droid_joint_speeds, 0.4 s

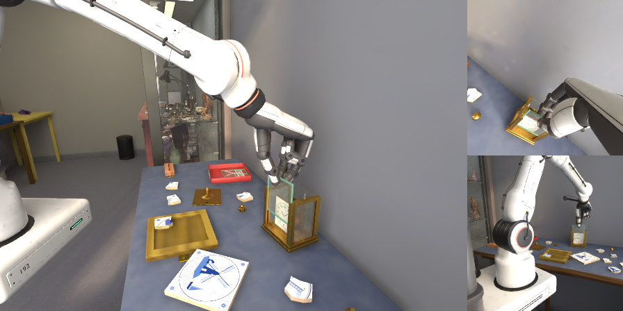R joints -2 18 100 29 33 -61, 716 107 177, 7 5 -100, 89 44 9, 0, tips 21 57 176, 34 75 178, 9 77 178, -15 61 79, -32 59 72. Torso joints 508. Base. Camera 627 -439 398, -4 95 -30, 100 4 -1

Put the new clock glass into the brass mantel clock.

[0.00, 0.10, 0.08, 0.28, -0.15, -0.23, 1.00, 0.000, 0.000, 0.000, 0.000, 0.000, 0.000, 0.000, 0.000, 0.000, 0.000, 0.000, 0.000, 0.000, 0.000, 0.000, 0.000, 0.000, 0.000, 0.000]
